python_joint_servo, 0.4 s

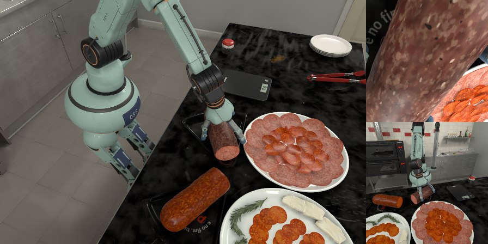R joints 16 22 109 34 33 -73, 499 -79 50, 27 20 -94, 82 46 34, 142, tips 0 -86 145, 66 40 146, -66 41 146. Torso joints 267. Camera 592 -713 733, -26 64 -72, 93 37 -1
arm.servo_j([0.282, 0.391, 1.903, 0.596, 0.569, -1.277])
arm.gripper.move(0.142)
arm.move_thumb(0.000, -0.086, 0.145)
arm.move_index(0.066, 0.040, 0.146)
arm.move_middle(-0.066, 0.041, 0.146)
torso.move(0.267)

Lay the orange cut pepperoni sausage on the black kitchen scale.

arm.servo_j([0.289, 0.368, 1.910, 0.584, 0.585, -1.268])
arm.move_thumb(0.000, -0.079, 0.146)
arm.move_index(0.069, 0.040, 0.146)
arm.move_middle(-0.069, 0.040, 0.147)
